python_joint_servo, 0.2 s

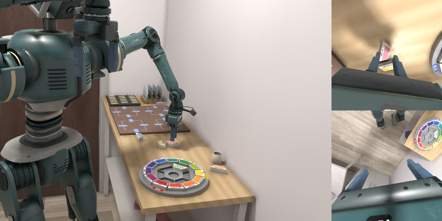R joints 137 33 -97 106 -47 98 -107, 336 -105 503, 0 0 -100, 0 100 0, 110. L joints 25 104 -81 102 -84 34 14, 197 561 57, 0 -1 -100, 32 -95 1, 35. Torso joints 487. Base. Camera 940 -722 683, -50 81 -32, 83 55 7
right.servo_j([2.394, 0.583, -1.701, 1.850, -0.822, 1.703, -1.870])
right.gripper.move(0.110)
left.servo_j([0.436, 1.812, -1.414, 1.781, -1.470, 0.591, 0.253])
left.gripper.move(0.035)
torso.move(0.487)
base.move(0.000, 0.000, 0.000)

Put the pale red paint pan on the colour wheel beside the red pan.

left.servo_j([0.431, 1.803, -1.431, 1.761, -1.453, 0.567, 0.232])
